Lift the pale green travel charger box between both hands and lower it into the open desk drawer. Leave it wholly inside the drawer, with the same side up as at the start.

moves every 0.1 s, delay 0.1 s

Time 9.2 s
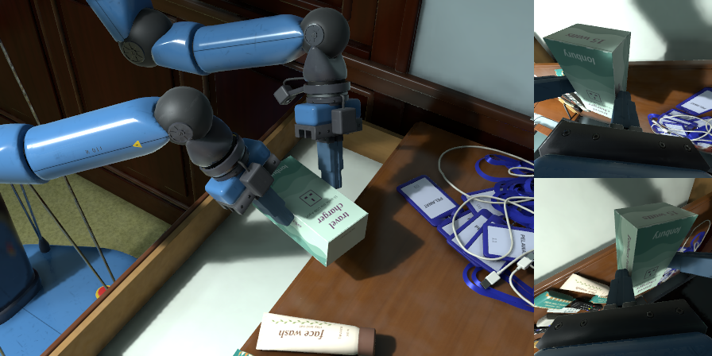C545 R500681413558581495558464573000e388651414 L518680429507585448581526552000e442653488

R464507530 L456510520
R470516526501500499500 L462519516499503502500
R481525519501500499500 L473528510
R493531512 L484534503
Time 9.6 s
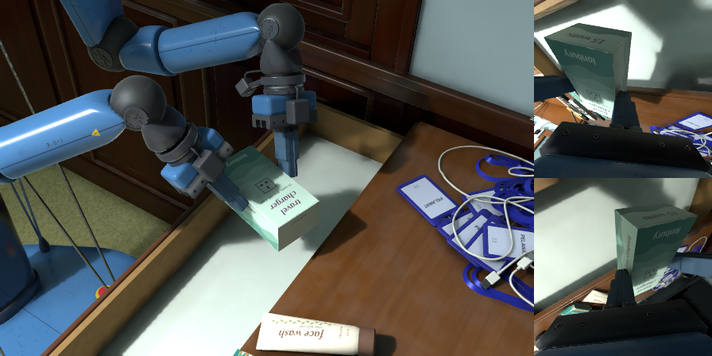C545 R485688422558581494559464572000e374657417 L504687438506585447582526550000e428659494

R500534507 L491537499
R503534505 L494537497499502502500
R503533504 L494536496
R503532504 L494535496
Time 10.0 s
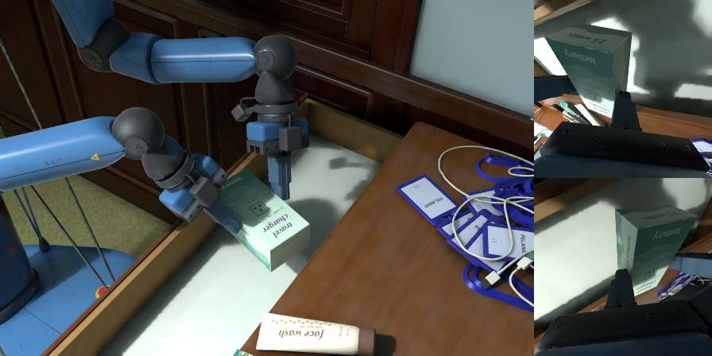C545 R484704423557582494560464572000e371658416 L503703438505585447583526550000e425660495

R504531504 L494535497
R504530504 L495534497
R505526504 L495531496
R505521504 L495526496
